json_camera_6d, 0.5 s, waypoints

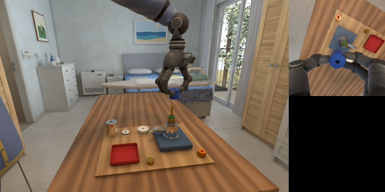R 126 -11 627, 1 96 29, -87 15 -47, 33, tips 0 -29 158, 15 27 160, -15 26 160. Base. Camera 1197, -1 -96 -28
{"arm": {"position": [0.126, -0.011, 0.627], "rotation": [0.497, 0.244, -0.833, -0.868, 0.148, -0.475], "gripper": 0.033, "thumb": [0.000, -0.029, 0.158], "index": [0.015, 0.027, 0.160], "middle": [-0.015, 0.026, 0.160]}, "base": [0.000, 0.000, 0.000]}

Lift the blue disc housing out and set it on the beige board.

{"arm": {"position": [0.155, 0.081, 0.727], "rotation": [0.208, 0.280, -0.937, -0.978, 0.069, -0.197], "gripper": 0.018, "thumb": [0.000, -0.022, 0.155], "index": [0.015, 0.022, 0.158], "middle": [-0.015, 0.022, 0.158]}, "base": [0.000, 0.000, 0.000]}
